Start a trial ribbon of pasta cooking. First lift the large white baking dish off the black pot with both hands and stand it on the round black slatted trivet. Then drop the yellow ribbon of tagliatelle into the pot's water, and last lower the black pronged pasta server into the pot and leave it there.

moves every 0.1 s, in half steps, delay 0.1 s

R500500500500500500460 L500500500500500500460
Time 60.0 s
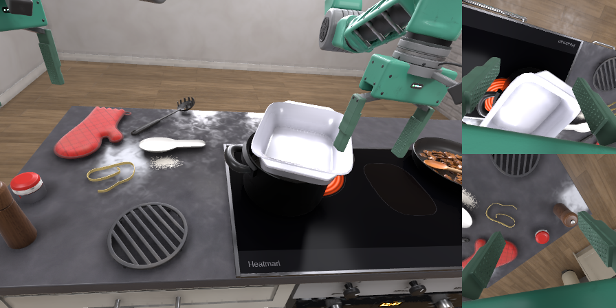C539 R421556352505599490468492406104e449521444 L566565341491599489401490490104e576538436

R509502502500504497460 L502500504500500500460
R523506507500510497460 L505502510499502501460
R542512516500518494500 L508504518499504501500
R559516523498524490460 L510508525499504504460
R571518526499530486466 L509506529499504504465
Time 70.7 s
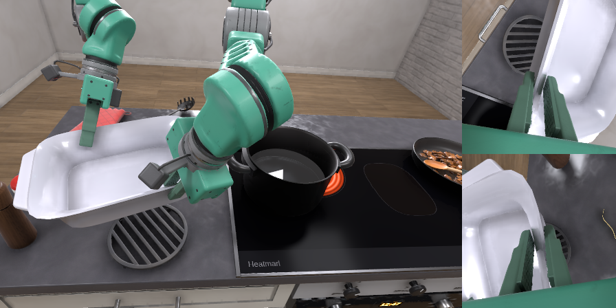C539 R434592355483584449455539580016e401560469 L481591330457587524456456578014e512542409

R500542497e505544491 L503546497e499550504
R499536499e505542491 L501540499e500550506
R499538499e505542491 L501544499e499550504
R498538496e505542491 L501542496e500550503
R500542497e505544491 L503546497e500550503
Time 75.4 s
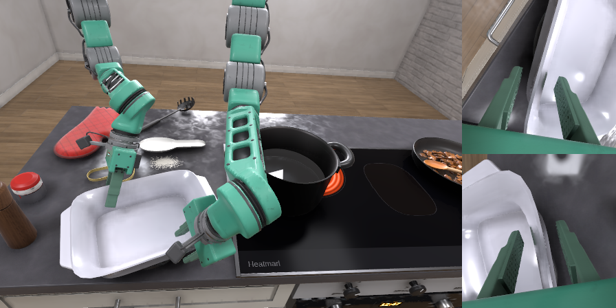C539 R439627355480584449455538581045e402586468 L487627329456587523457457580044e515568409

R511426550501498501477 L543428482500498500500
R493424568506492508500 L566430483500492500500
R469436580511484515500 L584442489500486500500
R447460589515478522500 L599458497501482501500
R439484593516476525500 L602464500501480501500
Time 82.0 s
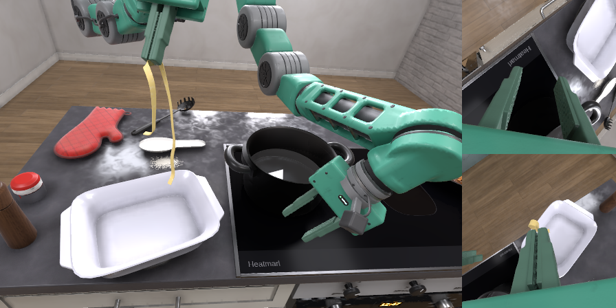C539 R474539344483577438403499526001e432547439 L538600326450586509435456562044e537559408

R508494494499498499500e501494499
Re497500503
hold
hold
hold
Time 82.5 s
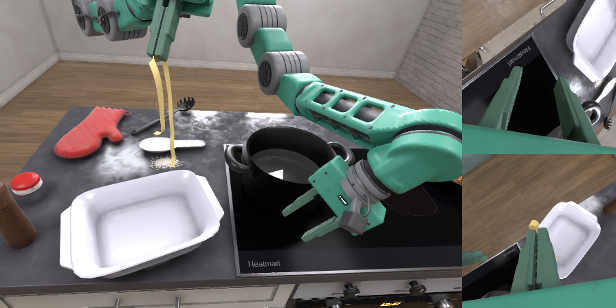C539 R476538342484577438403500525001e433544438 L538601326450586509436456562044e537559408

B500501500
B497505500
B491513500
B484522499
B477532499
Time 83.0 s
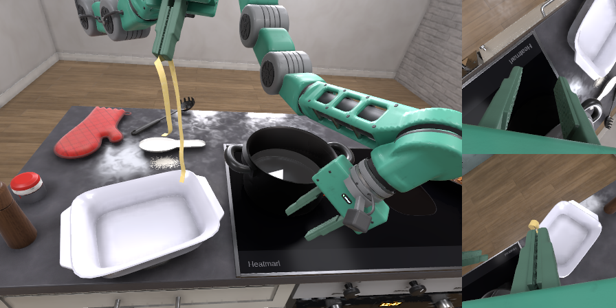C539 R479538344484577438403500525001e436544439 L541601327450586509436456562044e539559409

B472539498
B468546498
B464551498
B462555498
B460557498
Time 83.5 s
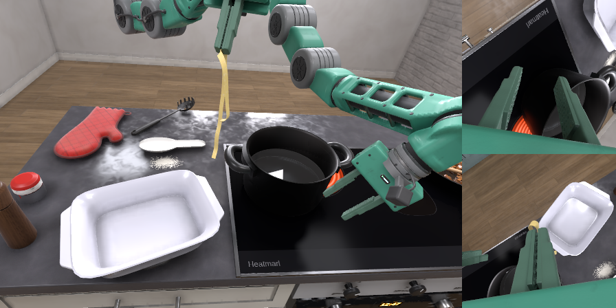C539 R502538358484577438403500525001e457544452 L564601341450586509436456563044e560559422

B459558498
B460556498
B462554498
B466549498
B470544498
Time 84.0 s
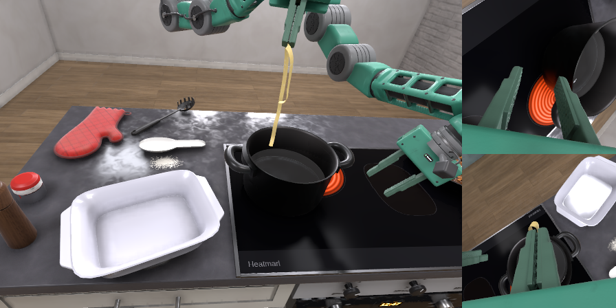C539 R532538377483577438403500526001e487544471 L593601359450586510436456563044e590559440

B474537498
B480529499
B486519499
B493510500
hold
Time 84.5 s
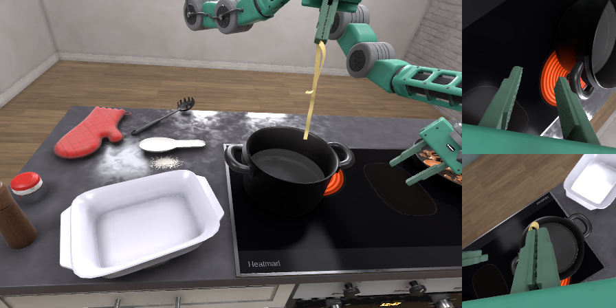C539 R548538386483577438404500527001e506544482 L609601369450586510437456564044e609559450

hold
hold
hold
hold
hold
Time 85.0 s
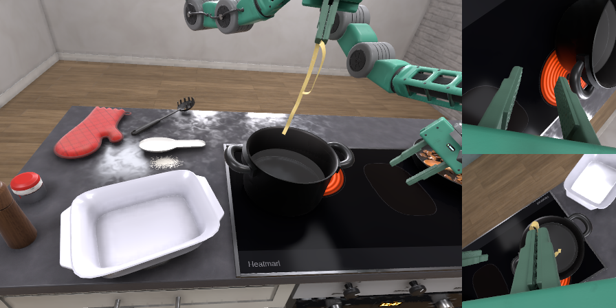C539 R548538386483577438404500526001e506544482 L609601368450586510437456563044e609559451

hold
hold
hold
hold
hold
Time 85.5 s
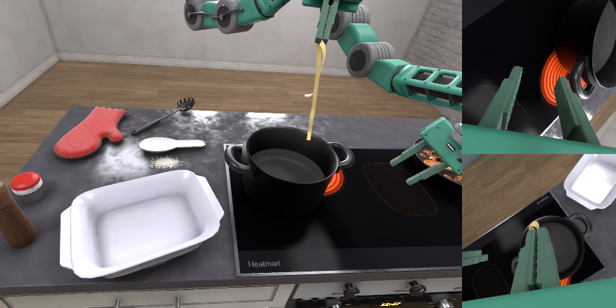C539 R548538386483577438404500526001e507544482 L609601368450586510437456563044e610559451

hold
hold
hold
hold
hold
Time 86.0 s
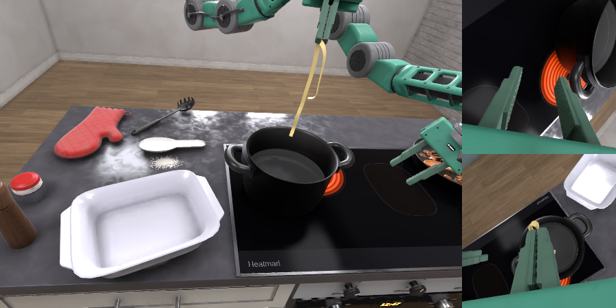C539 R548538386483577438404500526001e507544482 L609601368450586510437456563044e610559451

hold
hold
hold
hold
hold
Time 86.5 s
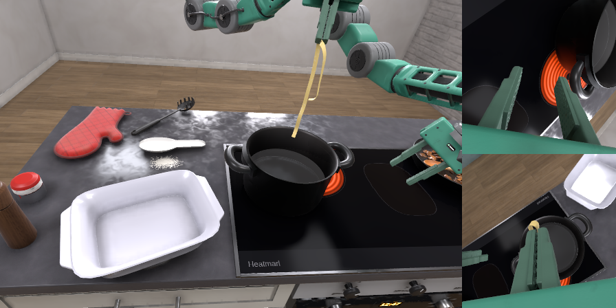C539 R548538386483577438404500526001e507544482 L609601368450586510437456563044e610559451

hold
hold
hold
hold
hold
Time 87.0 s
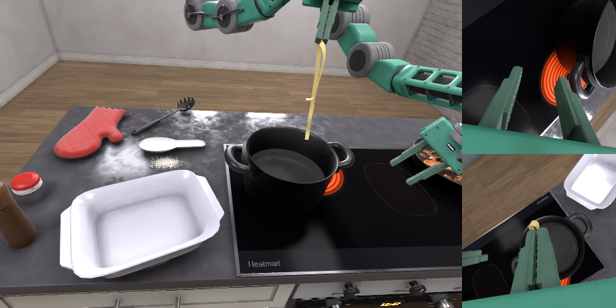C539 R548538386483577438404500526001e507544482 L609601368450586510437456563044e610559451

hold
hold
hold
hold
hold
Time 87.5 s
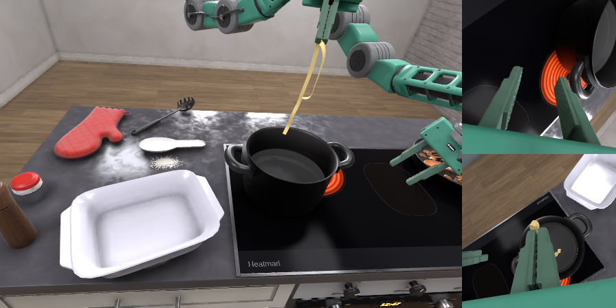C539 R548538386483577438404500526001e507544482 L609601368450586510437456563044e610559451

hold
hold
hold
R500516500
R500536500
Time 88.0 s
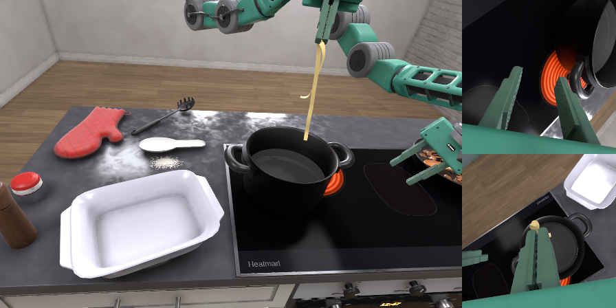C539 R548538386483577438404500526001e506545483 L609601368450586510437456563044e610559451

R500564500
R501580499
R501596499
R501602499501500499500
R501606499
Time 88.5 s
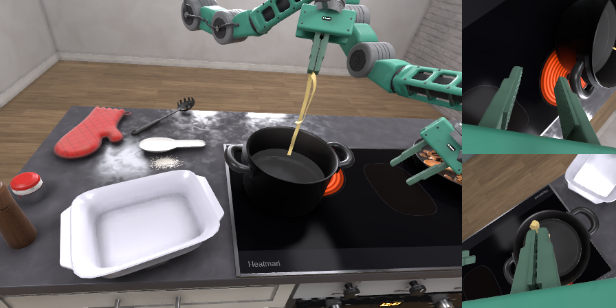C539 R548559386483577438404500527001e503556486 L609601368450586510437456563044e610559451

R500604497
R501606499
R501604499503500500500
R500600500
R501588499
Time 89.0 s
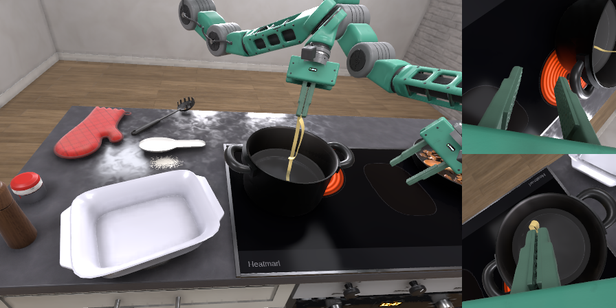C539 R548583385483578440404500527001e500565490 L609601369450586510437456563044e610559451

R500570500
R501550499500500500540
R501526499500500500540
R500510500500498500540
R500500500500498500540
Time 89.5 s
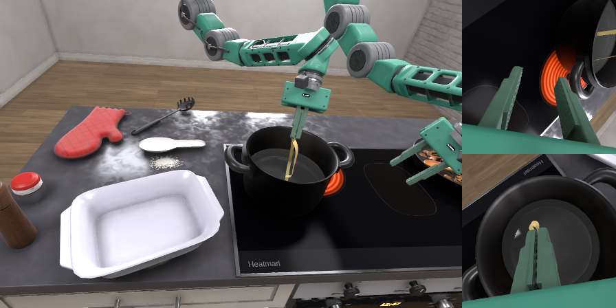C539 R548596385483578440404500527005e498570492 L609601368450586510437456563044e610559451

R500500500500500500540
R500500500500500500538
R501500501
hold
hold
